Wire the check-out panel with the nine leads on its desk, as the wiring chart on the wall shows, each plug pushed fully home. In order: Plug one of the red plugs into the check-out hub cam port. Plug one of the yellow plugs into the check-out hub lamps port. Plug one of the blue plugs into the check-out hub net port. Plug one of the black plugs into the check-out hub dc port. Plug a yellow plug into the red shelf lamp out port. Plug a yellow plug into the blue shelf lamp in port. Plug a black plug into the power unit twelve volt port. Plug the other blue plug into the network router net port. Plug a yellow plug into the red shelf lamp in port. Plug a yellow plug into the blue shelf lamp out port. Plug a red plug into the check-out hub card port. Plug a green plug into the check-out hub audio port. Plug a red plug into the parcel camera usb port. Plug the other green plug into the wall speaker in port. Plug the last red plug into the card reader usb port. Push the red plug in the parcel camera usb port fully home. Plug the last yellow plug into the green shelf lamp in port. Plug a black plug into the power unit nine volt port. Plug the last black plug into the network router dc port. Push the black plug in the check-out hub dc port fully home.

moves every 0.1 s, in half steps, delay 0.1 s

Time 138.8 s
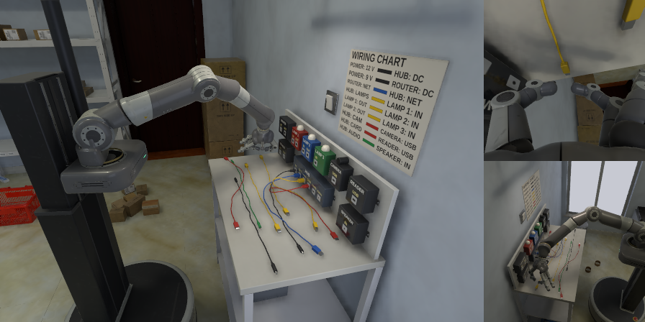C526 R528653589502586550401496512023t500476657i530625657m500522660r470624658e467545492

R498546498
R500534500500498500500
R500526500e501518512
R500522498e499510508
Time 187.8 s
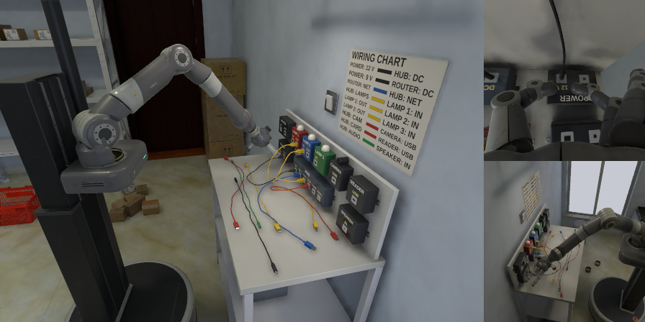C526 R544647572562575525470493595023t500476658i530619662m500522660r470622660e438527523

R488480501496502517500r500504496
R489484495494504515500
R492488497495502513500i500501499
R494492497497502508500r500503497
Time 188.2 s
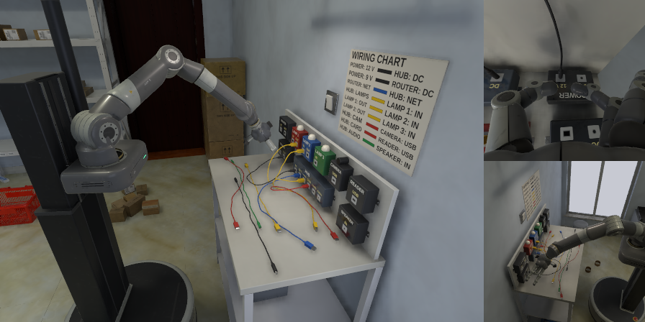C526 R541643572552582521472493596023t500476658i530624658m500522660r470621661e427530533

R500494496497502504500
R498498500498500504500
Rr500503497
Ri500502498
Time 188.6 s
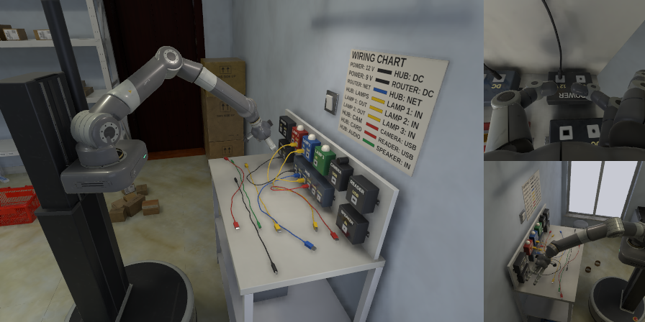C526 R540642572549585520473493596023t500476658i530623658m500522660r470619662e426531534

R500500498r500503497
Rr500503497
Rt500502500i500502498m500498500r500506494
R502502500500500496500t500502499i500501499m500497499r500507494
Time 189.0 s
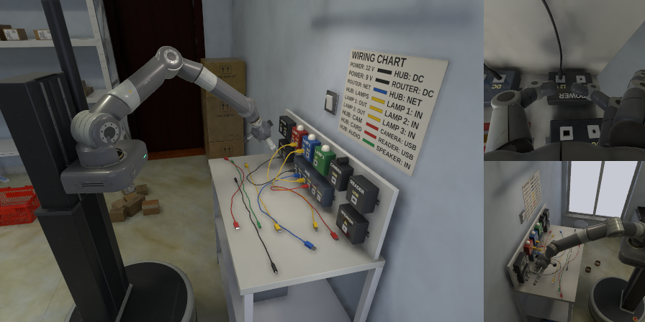C526 R540642572549585520473493596023t500476658i530623659m500522660r470617663e426531534

R504506500501502492500t500501500i500502498m500499500
R506514501504504485500t500502499i500502498m500497499
R510520503506504479500t500506498i500499501m500491496r500499500
R512526503505504477500t500499500i500503497m500500501r500502498
